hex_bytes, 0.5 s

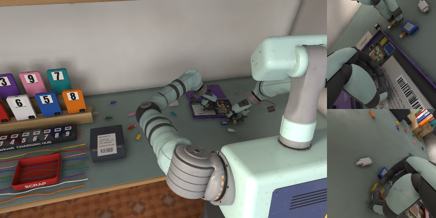R 323 676 741, -6 100 -1, -99 -6 -10, 6, tips 15 26 91, 15 51 92, 5 38 52. L 224 682 823, 1 100 0, -99 1 -10, 0, tips 15 -34 86, 17 -46 87, 5 -37 61. Base. Camera 683, 1 63 77, 100 -1 0

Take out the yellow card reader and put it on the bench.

7FC805832800800800FFF7FF7C18357EC834827800800800800800800800800800F9C800800800800800800800800800800800800
